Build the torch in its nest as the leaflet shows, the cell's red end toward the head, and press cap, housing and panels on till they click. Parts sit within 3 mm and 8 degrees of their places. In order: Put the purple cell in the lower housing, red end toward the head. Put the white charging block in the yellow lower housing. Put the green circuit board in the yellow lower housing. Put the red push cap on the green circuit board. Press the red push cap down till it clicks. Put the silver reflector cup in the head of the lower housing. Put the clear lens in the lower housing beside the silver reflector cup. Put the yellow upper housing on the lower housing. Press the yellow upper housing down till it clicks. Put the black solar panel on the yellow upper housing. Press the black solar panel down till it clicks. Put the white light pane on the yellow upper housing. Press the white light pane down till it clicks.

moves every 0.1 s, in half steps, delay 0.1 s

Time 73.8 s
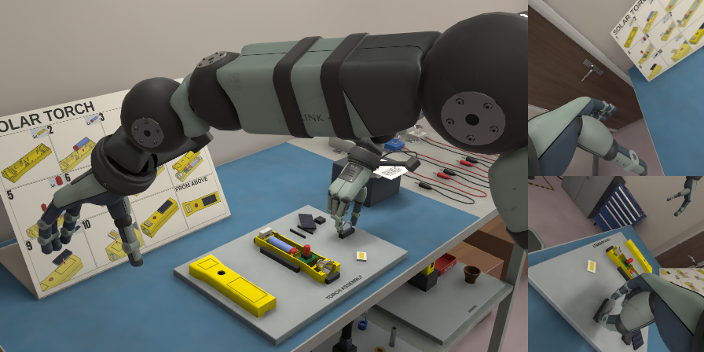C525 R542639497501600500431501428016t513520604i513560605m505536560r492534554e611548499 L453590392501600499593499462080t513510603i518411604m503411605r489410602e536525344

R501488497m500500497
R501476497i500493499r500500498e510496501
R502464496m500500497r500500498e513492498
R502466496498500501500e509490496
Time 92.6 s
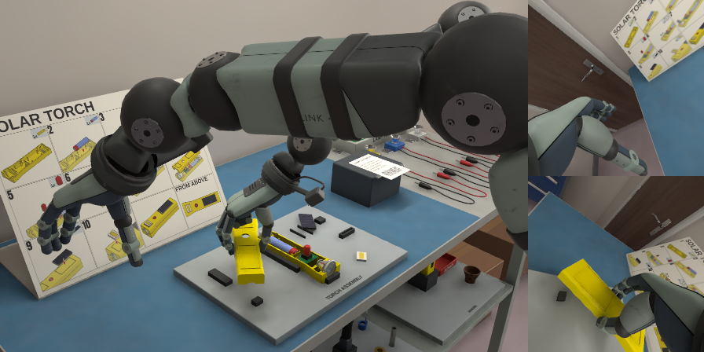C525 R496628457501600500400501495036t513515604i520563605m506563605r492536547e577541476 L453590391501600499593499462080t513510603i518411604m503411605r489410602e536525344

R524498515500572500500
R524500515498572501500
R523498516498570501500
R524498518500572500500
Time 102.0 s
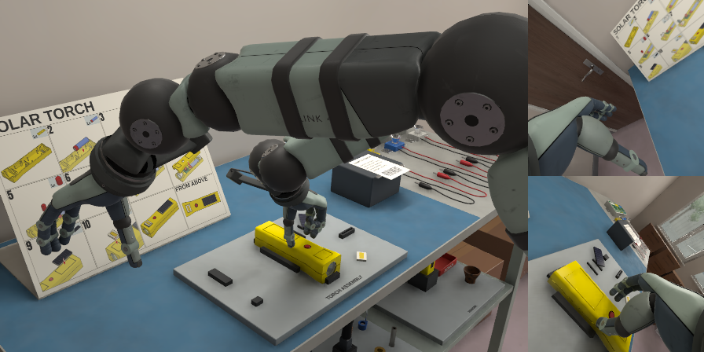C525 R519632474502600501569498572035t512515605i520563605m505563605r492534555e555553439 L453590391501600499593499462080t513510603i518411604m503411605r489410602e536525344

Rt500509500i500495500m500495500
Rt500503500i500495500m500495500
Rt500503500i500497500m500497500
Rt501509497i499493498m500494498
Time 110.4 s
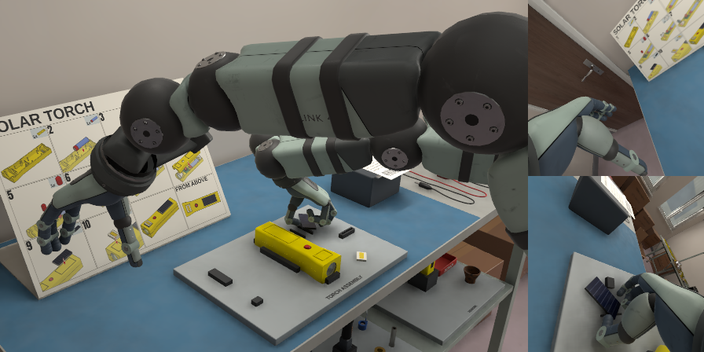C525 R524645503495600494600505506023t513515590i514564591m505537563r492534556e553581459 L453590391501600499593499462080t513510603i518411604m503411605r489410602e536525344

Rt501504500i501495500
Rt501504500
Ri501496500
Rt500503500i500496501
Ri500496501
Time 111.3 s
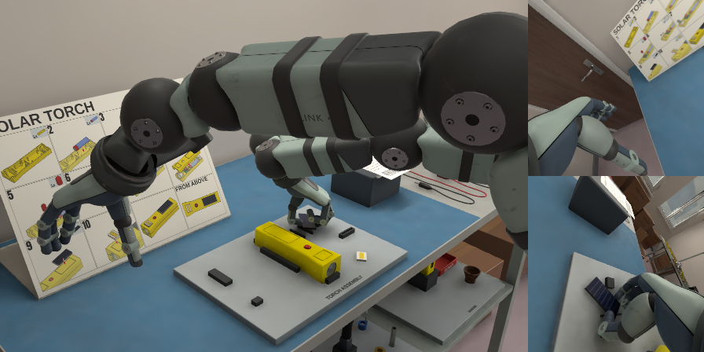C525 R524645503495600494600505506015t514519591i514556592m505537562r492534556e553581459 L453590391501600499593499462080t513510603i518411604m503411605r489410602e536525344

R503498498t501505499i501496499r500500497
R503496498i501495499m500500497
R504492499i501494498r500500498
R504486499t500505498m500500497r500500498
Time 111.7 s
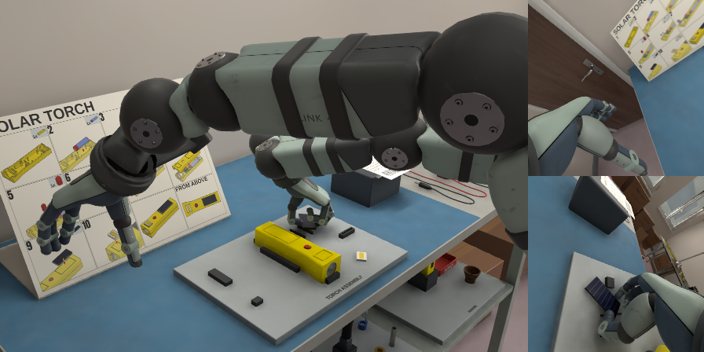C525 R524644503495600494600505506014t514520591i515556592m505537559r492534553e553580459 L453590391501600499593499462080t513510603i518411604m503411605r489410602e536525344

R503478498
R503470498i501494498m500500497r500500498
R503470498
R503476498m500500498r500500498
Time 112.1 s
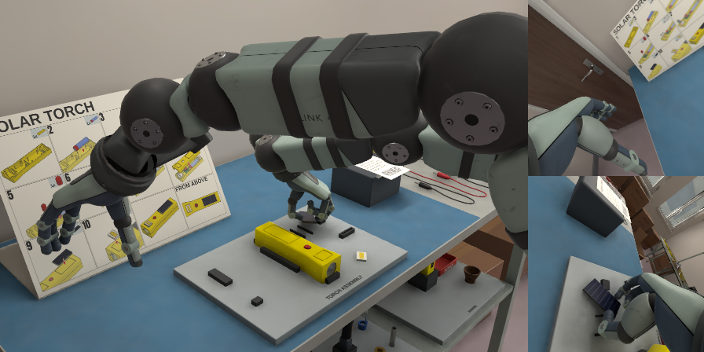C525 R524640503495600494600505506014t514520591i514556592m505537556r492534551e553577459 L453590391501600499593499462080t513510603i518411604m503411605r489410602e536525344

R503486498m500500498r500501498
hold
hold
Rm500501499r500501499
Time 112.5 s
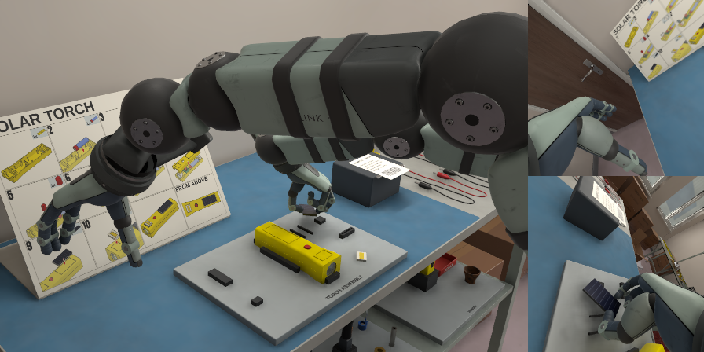C525 R524637503495600494600505506014t514521591i515557592m505537553r492535548e553575458 L453590391501600499593499462080t513510603i518411604m503411605r489410602e536525344

hold
R502494496500498500500
R502488492500494500500
R497482485502488499500
R492478474506480498500
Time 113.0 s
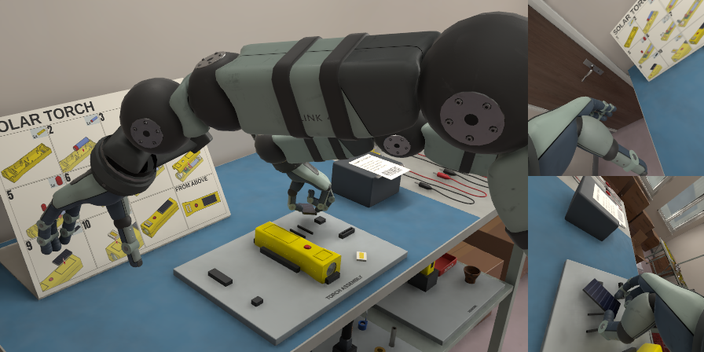C525 R524636502496600494599505509014t514521591i515557592m505538553r492535548e552574457 L453590391501600499593499462080t513510603i518411604m503411605r489410602e536525344

R488478465509474499500
R487484458509468499500
R485492457509466499500
R485496457510466501500
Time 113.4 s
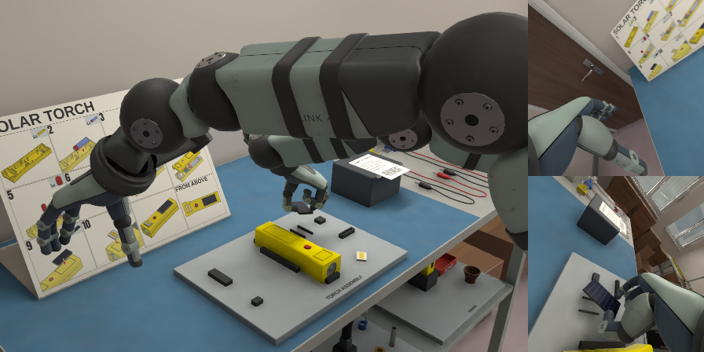C525 R520632494498600500594502533014t514521591i515557592m505538553r492535548e551567447 L453590391501600499593499462080t513510603i518411604m503411605r489410602e536525344

R485498457510466501500
R485500457510466501500
R485500457509466503500
R485500457509466503500
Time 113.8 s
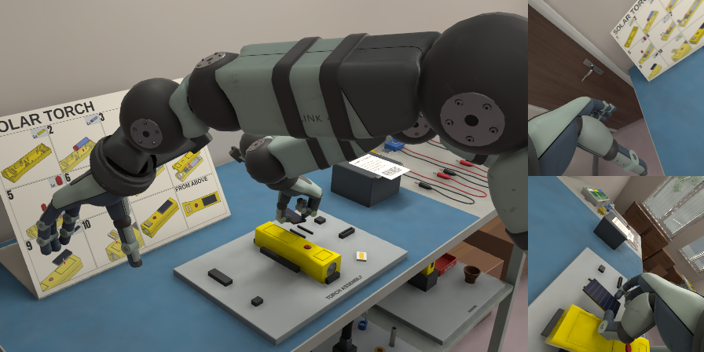C525 R517632486497600506584499554014t514521591i515557592m505538553r492535548e551563442 L453590391501600499593499462080t513510603i518411604m503411605r489410602e536525344

R487500463509470503500
R490504468507474503500
R493506478504482502500
R498508489501490502500
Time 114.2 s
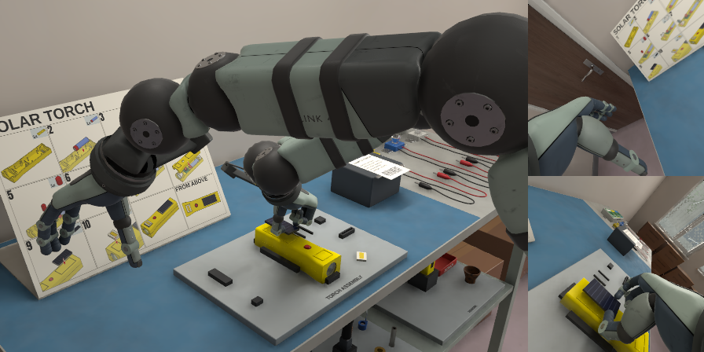C525 R513633478493599511570497571014t514521591i515557592m505538553r492535548e553556439 L453590391501600499593499462080t513510603i518411604m503411605r489410602e536525344

hold
R503502501
hold
hold
R504498499
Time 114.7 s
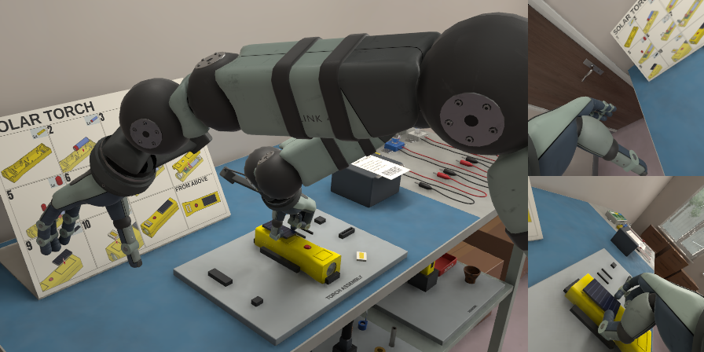C525 R513634478493599511569497572014t514521591i515557592m505538553r492535548e553556439 L453590391501600499593499462080t513510603i518411604m503411605r489410602e536525344

hold
hold
hold
hold
hold
R504500502
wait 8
R507500503503498501500
R509504503
R508504502
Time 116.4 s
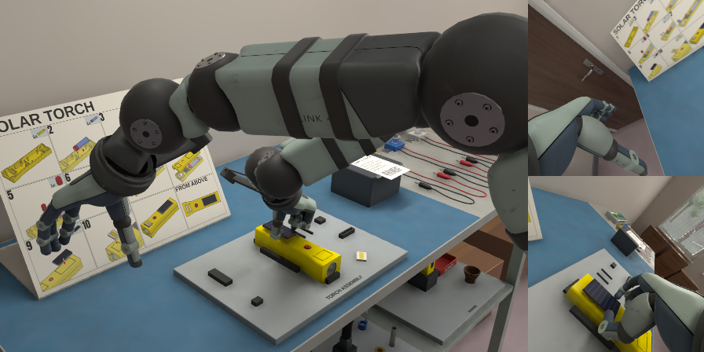C525 R513634478493599512569497573014t514521591i515557592m505538553r492535548e554555440 L453590391501600499593499462080t513510603i518411604m503411605r489410602e536525344

R506504501
R503504501
R503504501
hold
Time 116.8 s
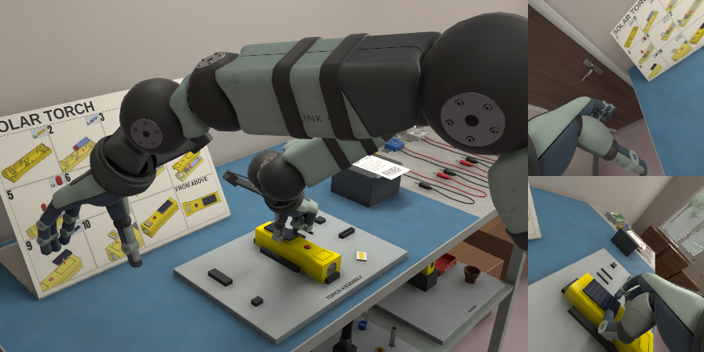C525 R514635479492599512568497573014t514521591i515557592m505538553r492535548e554555440 L453590391501600499593499462080t513510603i518411604m503411605r489410602e536525344

hold
hold
Rt499504498i501493497r500501499
hold
hold
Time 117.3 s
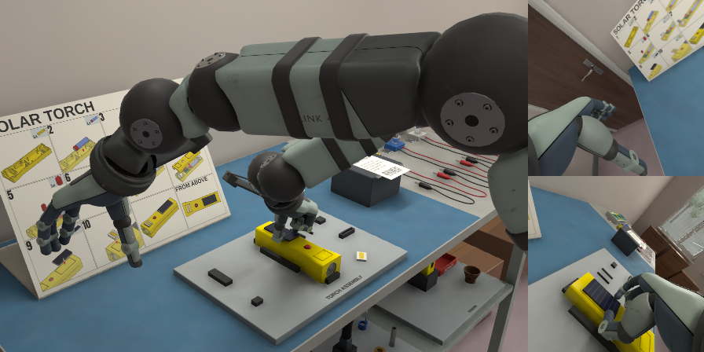C525 R514635479492599512568497573014t514521591i515557592m505538553r492536547e554555440 L453590391501600499593499462080t513510603i518411604m503411605r489410602e536525344

R503500501502500499500
R503500501502502499500
hold
R504500499500502500500
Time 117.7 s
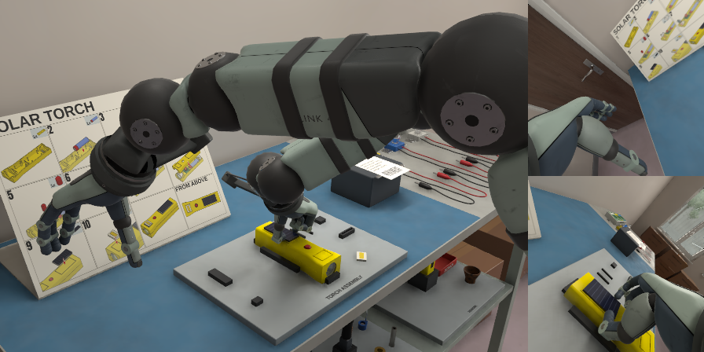C525 R514636479493599513569496572014t514521591i514557592m505538553r492536547e553556440 L453590391501600499593499462080t513510603i518411604m503411605r489410602e536525344

R504500499500502500500
hold
hold
hold
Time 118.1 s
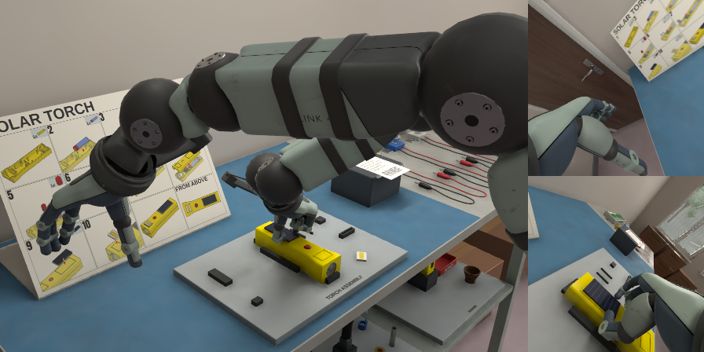C525 R514636479493599513570496572014t514521591i514557592m505538553r492536547e553557439 L453590391501600499593499462080t513510603i518411604m503411605r489410602e536525344

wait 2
R503500501497502499500
hold
R503500501497502499500
R503500501497502499500
hold
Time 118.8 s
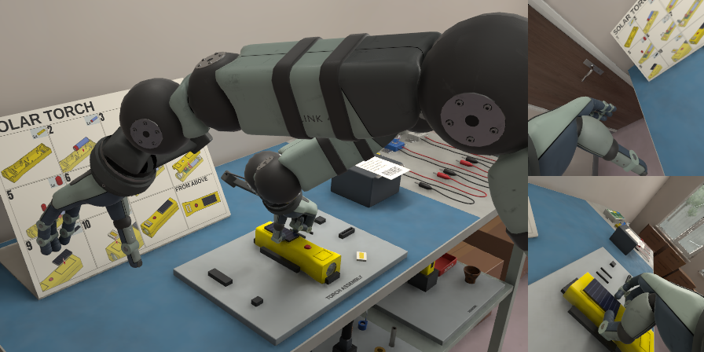C525 R514636478494599511571497570014t514521591i514557592m505538553r492536547e553557440 L453590391501600499593499462080t513510603i518411604m503411605r489410602e536525344

hold
hold
hold
Rt500502499i501496498
Rt500501500i500499500
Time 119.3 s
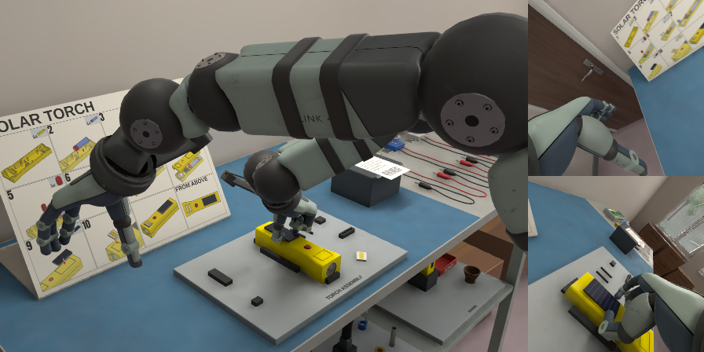C525 R514636478494599511571497570014t514521591i514557592m505538553r492536547e553558440 L453590391501600499593499462080t513510603i518411604m503411605r489410602e536525344

Rt500499500i500501500
hold
Rt500498500i500502500
Rt500498500
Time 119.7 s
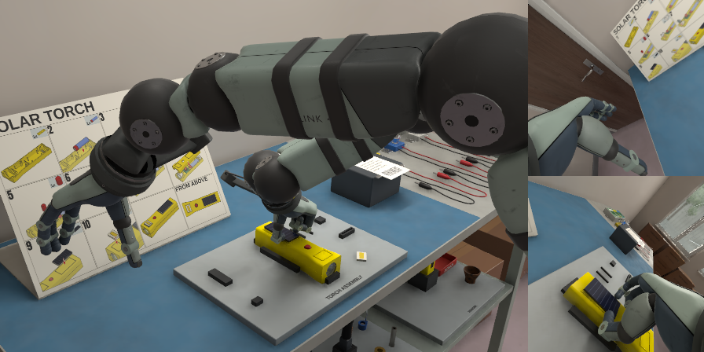C525 R514636478494599510571497570016t514520591i514558592m505538553r492536547e553558440 L453590391501600499593499462080t513510603i518411604m503411605r489410602e536525344

Rt499495500i499505500
Rt499495500i499506500m500499504r500499504
Rm500498506
Rt500499500m500499507r500499504
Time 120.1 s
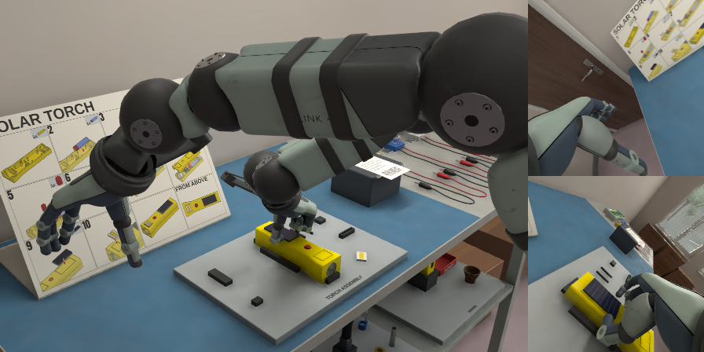C525 R514636478494599510571497570022t513515591i514563592m505537555r492536548e553558440 L453590391501600499593499462080t513510603i518411604m503411605r489410602e536525344

Ri500501499m500500505r500499504
Rm500501504r500499504
R503496501r500499504
R503492501499500498500
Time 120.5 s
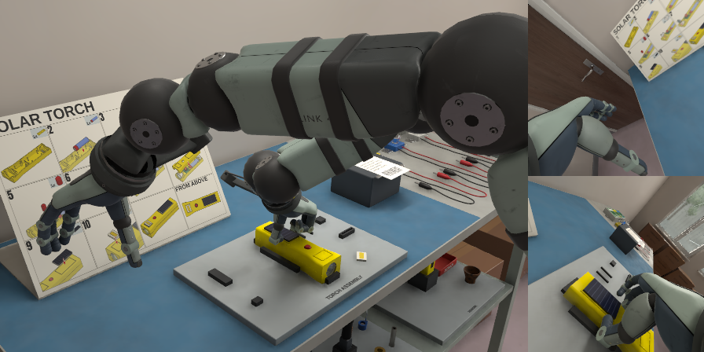C525 R514636479494599510571497570023t513515591i514564591m505537562r492534554e553558439 L453590391501600499593499462080t513510603i518411604m503411605r489410602e536525344

R499490506495500496500
R492492513490500492500
R490496517486498490500
R490498514487498492500
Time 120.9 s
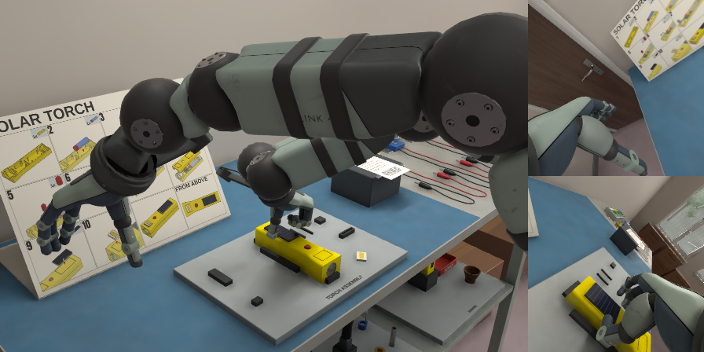C525 R512634481499600504571498571024t513515591i514564591m505537562r492534555e551562438 L453590391501600499593499462080t513510603i518411604m503411605r489410602e536525344

R496498508493498493500
hold
hold
hold
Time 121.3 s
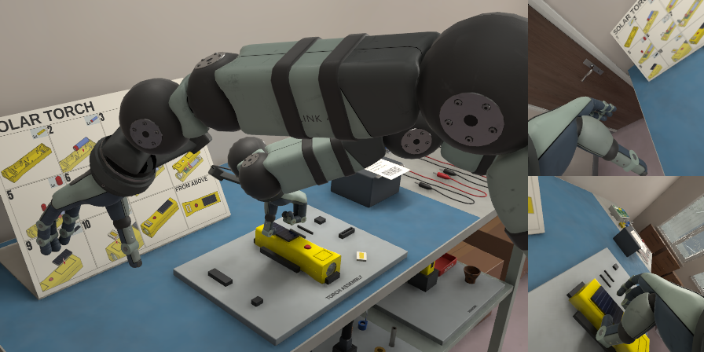C525 R511634481503600501570498571024t513515591i514564591m505537562r492534555e550566437 L453590391501600499593499462080t513510603i518411604m503411605r489410602e536525344

R504500502t500503499i500497500
Rt501507499i501493500
Rt501510500i501490500
Rt501505500i500498499
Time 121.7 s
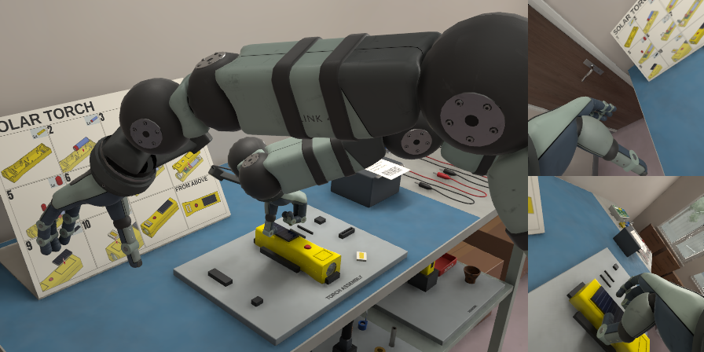C525 R511634482502600501570498571015t514520590i514558591m505537562r492534555e550566437 L453590391501600499593499462080t513510603i518411604m503411605r489410602e536525344

Rt501509497i502491496m500500498r500500498
Rt500496500i500498500m500499500r500499500
Rt500498501i500497502r500500501
Rt500499501m500500501r500500501
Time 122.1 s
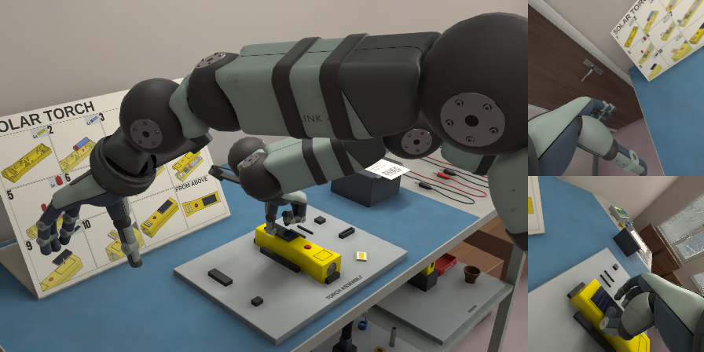C525 R511634482502600501570498571009t514524589i515553590m505536561r492534555e550566437 L453590391501600499593499462080t513510603i518411604m503411605r489410602e536525344

Ri500499501
Rt500503499i500497499
Rt501511495i502488493m500500498r500500498
Rt500500501i500500499m500500501r499500500
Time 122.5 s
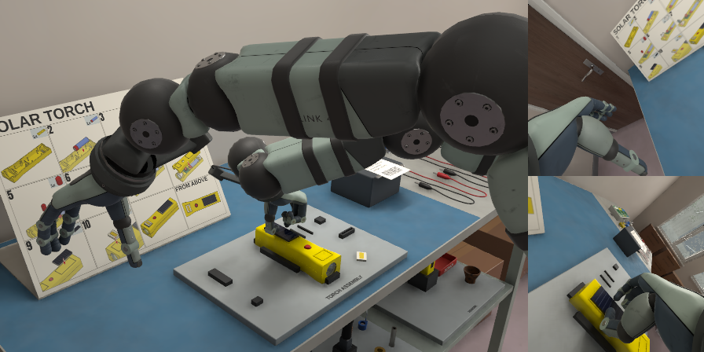C525 R511634482502600501570498571004t515527589i515550590m505537562r492534555e550566437 L453590391501600499593499462080t513510603i518411604m503411605r489410602e536525344

R504500499t500499501i500503501m500500501r500500501
R504504499r500500501
R504508499
R504510499
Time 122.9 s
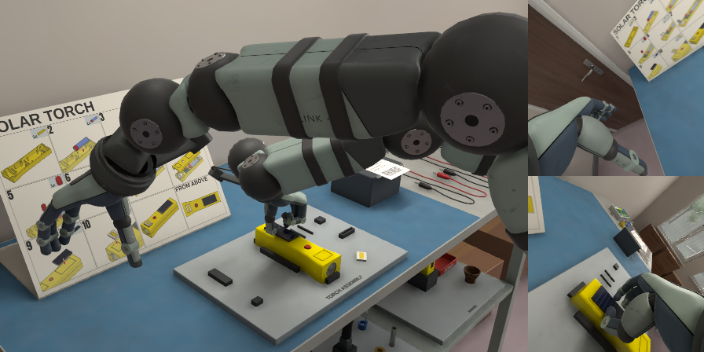C525 R511635481503600501570498571006t515526590i515553591m505537562r492534556e550566437 L453590391501600499593499462080t513510603i518411604m503411605r489410602e536525344

R505512497
R505516497498500501500t500500501i499500501
R505522497
R506528494t500500501
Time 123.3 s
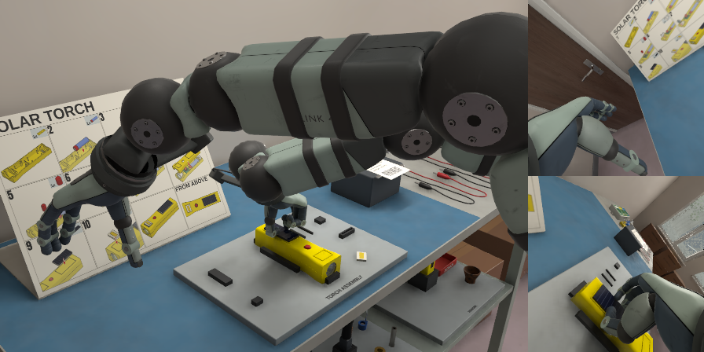C525 R511636481501600501570498571006t515526589i515553590m505537562r492534556e550566437 L453589391501600499593499462080t513510603i518411604m503411605r489410602e536525344

R506532494t500504500i500497500m500500499r500500499
R506534494t501509498i501493498m500500497r500500497
R506534494t502513496i502489496
Rt502513496i502489496m500500497
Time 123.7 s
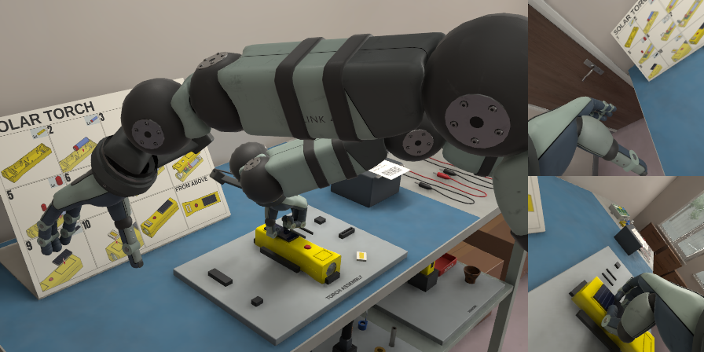C525 R511636481500600502571498571000t515532586i516548587m505537560r492534553e550567438 L453590391500600500593499462080t513510603i518411604m503411605r489410602e535525344

Rt501507499i501493499m500500497r500500498
Rt501502502i500498503r500500498
R505524497t500499503i499500504m500500497r500500498
R503520498t500497504i499502505r500500498
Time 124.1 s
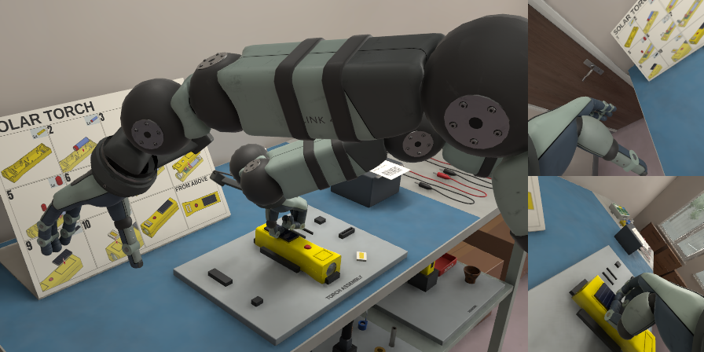C525 R511637481501600502571498571000t515536585i517546586m505537557r492534551e550567438 L453590391500600499593499462080t513510603i518411604m503411605r489410602e535525344

R504512499t500495504i499503505m500500497r500500498
R504500502t500494504i499504505r500501498
R504488502t500494504i499505505m500500499r500500499
R504476502t499491505i498509504m500500503r500500502
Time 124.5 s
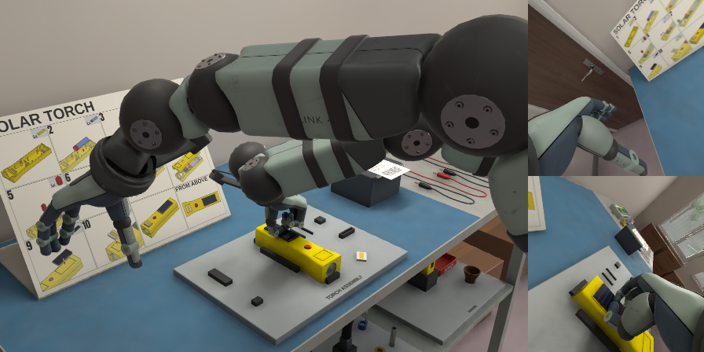C525 R511636481502600500570498571000t515531588i516547590m505537554r492534549e550566437 L453590391501600499593499462080t513510603i518411604m503411605r489410602e535525344

R505468504t499490502i498510502m500500505r500499505
R506470501t499490502i499509501m500500505r500500506
R506480498i499506500m500500505
R504490499t500497500m500500504
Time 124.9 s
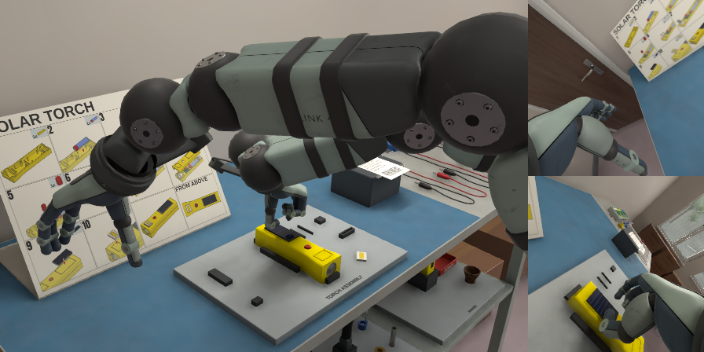C525 R511630481502600500570499571014t514520591i514558592m505536560r492534555e551563436 L453590391501600499593499462080t513510603i518411604m503411605r489410602e536525344

Rt500499499r500500501
hold
hold
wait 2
Rt500502500i500498500
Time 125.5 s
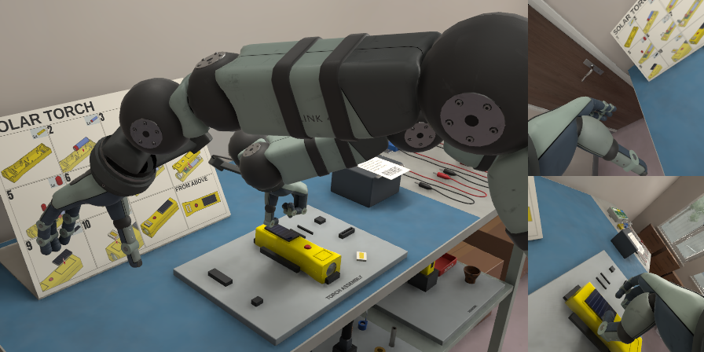C525 R511630481502600500570499571016t514520590i514559591m505536562r492534555e551563436 L453590391501600499593499462080t513510603i518411604m503411605r489410602e536525344

Rt500505500i500495500
Ri501495500
Ri500495500
Ri500497500
Rt500501500
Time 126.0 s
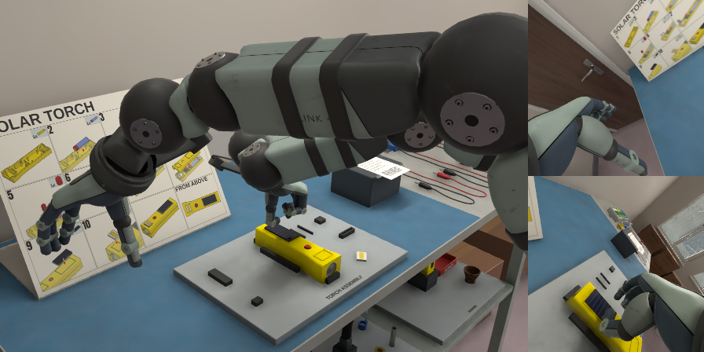C525 R511630481502600500570499571008t514524590i515554592m505536562r492534555e551563436 L453590391501600499593499462080t513510603i518411604m503411605r489410602e536525344

Rt500499499i500498499
Rt501506497i502492496m500500498r500500498
Rt500501500i500500501m499500500r500500501
R504506499t501504499i501497499m500500499r500500499
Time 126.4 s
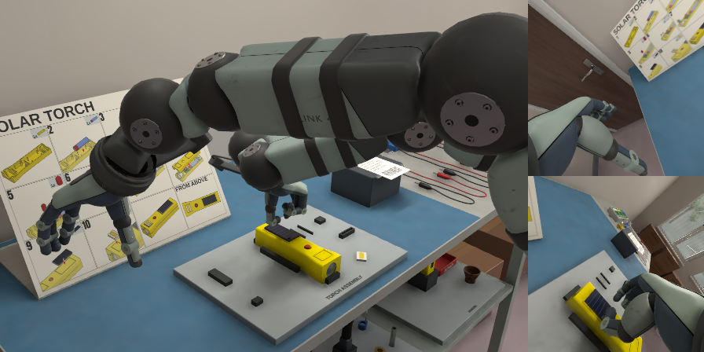C525 R511630481502600500570499571002t515528589i516549590m505536561r492534555e551563436 L453590391501600499593499462080t513510603i518411604m503411605r489410602e536525344

R506514501t500498502i499504502m500500501r500500501
R506520501
R506522501501500502500
R504522499
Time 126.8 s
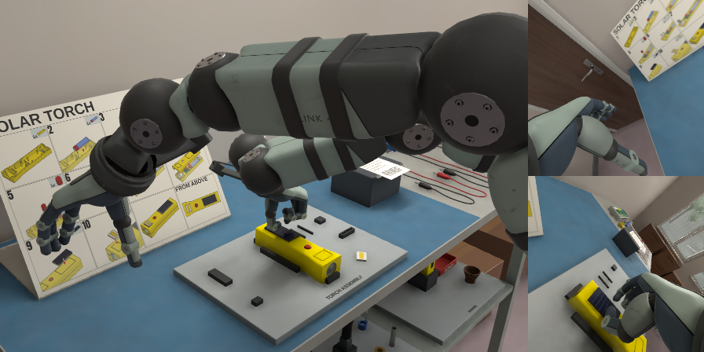C525 R511634482502600500570499571006t515526591i515552592m505536562r492534555e550565437 L453590391501600499593499462080t513510603i518411604m503411605r489410602e536525344

R505520497
R505518497
R506522494
R506528494
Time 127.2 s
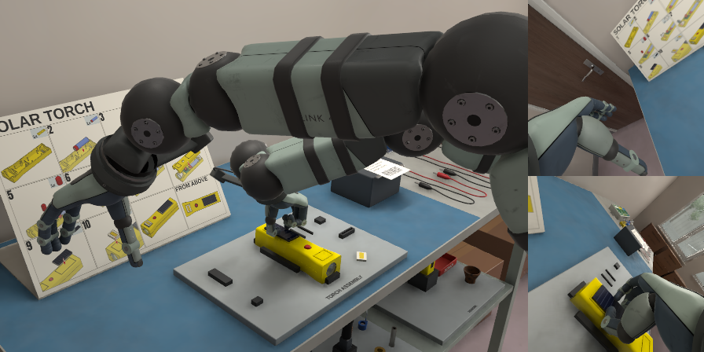C525 R511636481500600502571499571005t515527589i515553590m505536562r492534555e550566438 L453589391500600499593499462080t513510603i518411604m503411605r489410602e536525344

R506534494
R506538494496500498500i499500502
R506540494t500502501i500499501
Rt500506499i500495499m500500498r500500498
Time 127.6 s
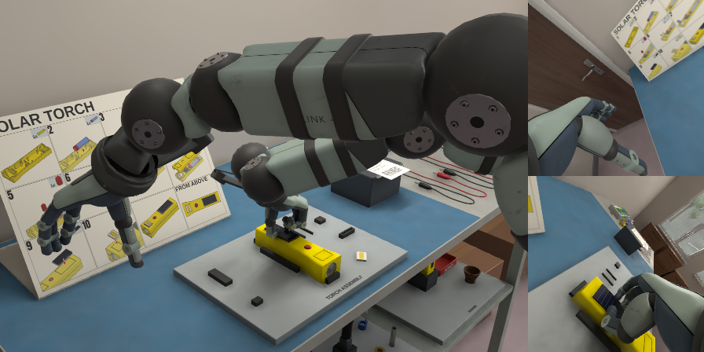C525 R511636481499600502571499570005t515527588i515553589m505536562r492534555e550566438 L453589391500600500593499462080t513510603i518411604m503411605r489410602e535525344

Rt501512497i501490498m500500497
Rt502517494i503485495r500500497
Rt503517493i503484494m500500497
R502526492t502509497i502489498m500500497r500500498
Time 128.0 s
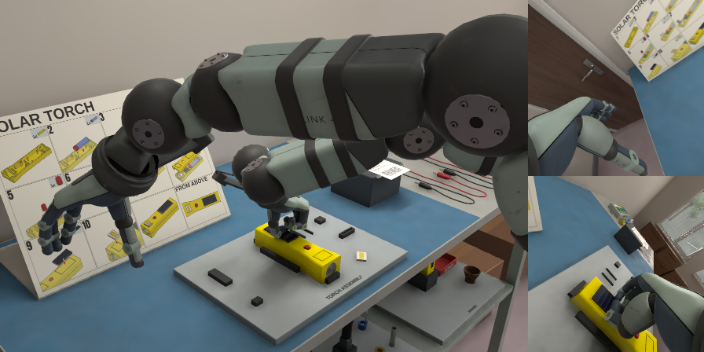C525 R512637481500600502571499570000t515537584i516547585m505536559r492534553e550567438 L454589391500600499593499462080t513510603i518411604m503411605r489410602e535525344

R501518494t501504500i501493501r500500498
R501508497t500500502i500496503m500500497r500500498
R501496497t500497502i500498503r500500498
R500482500t500495502i500500503m500500498r500500498
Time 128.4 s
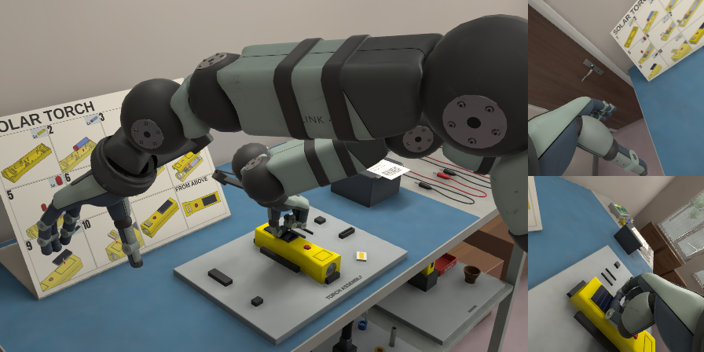C525 R511636481501600501571499571000t515536587i516546588m505537556r492534550e550566438 L453590391501600499593499462080t513510603i518411604m503411605r489410602e535525344

R501470502t500495502i500502502m500500498
R503464501t500494502i499505502m500500501r500500501
R506470498t499490503i498509502m500500505r500500504
Rt499488503i498511502m500501506r500500506
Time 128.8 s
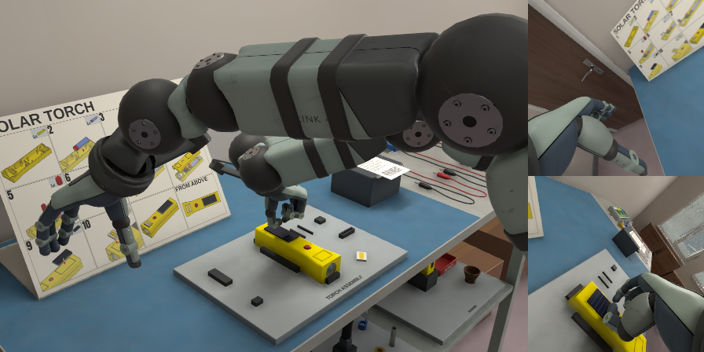C525 R511630481501600500571499571002t515529589i515551590m505536556r492534551e551563437 L453590391501600499593499462080t513510603i518411604m503411605r489410602e536525344

R506496501m500500505
R503500501t499495500m500500504
hold
hold
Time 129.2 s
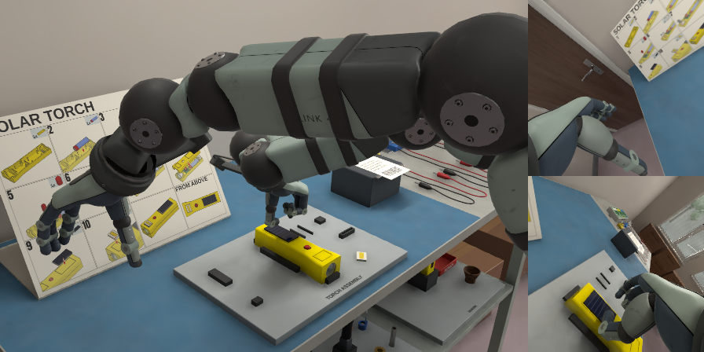C525 R511630482501600500571499571015t514520590i514559592m505536562r492534555e551562437 L453590391501600499593499462080t513510603i518411604m503411605r489410602e536525344

hold
R513498501500498500500t500498500i500502500
R520500501500492500500t500495500i500504500
R534500501500486500500t500496500
R547498498500480500500
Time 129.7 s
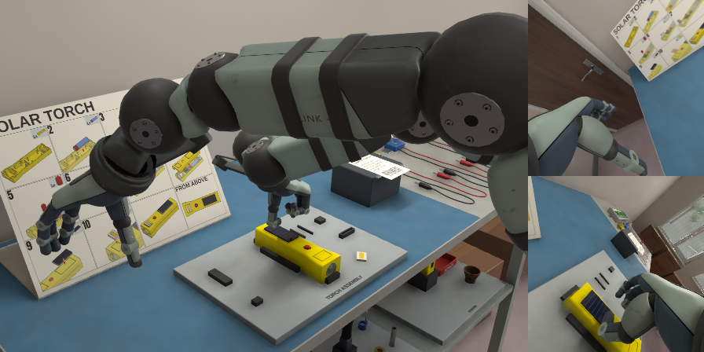C525 R512630482501600500569499573018t514518590i514561592m505536562r492534555e552559438 L453590391501600499593499462080t513510603i518411604m503411605r489410602e536525344

R559496494498472501500
R565498493498468501500
R567500491498468501500
R567500491500468500500
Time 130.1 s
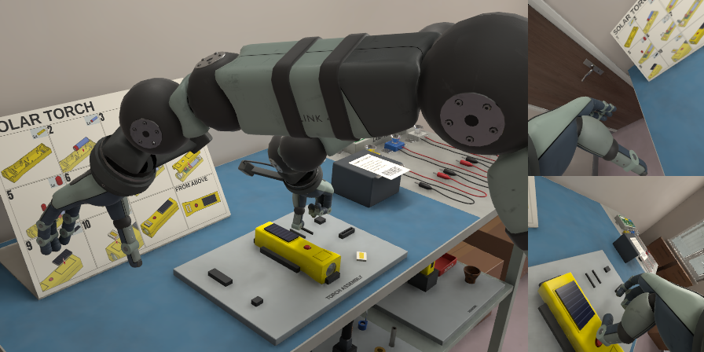C525 R524630481501600500553499585021t514516590i514563592m505536562r492534555e561543448 L453590391501600499593499462080t513510603i518411604m503411605r489410602e536525344

R567502491500468500500
R565506493500468500500
R563518494499470498500
R557532495499472498500
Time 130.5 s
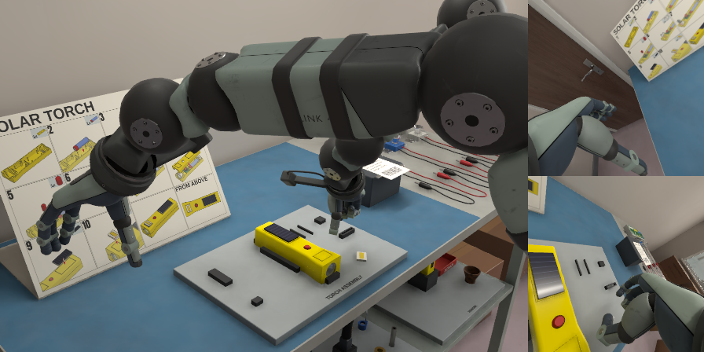C525 R539631479500600500528499596021t514516590i514563592m505536562r492534555e573532456 L453590391501600499593499462080t513510603i518411604m503411605r489410602e536525344

R545542496500478500500
R534544497500486500500
R521534498500492500500
R510520501
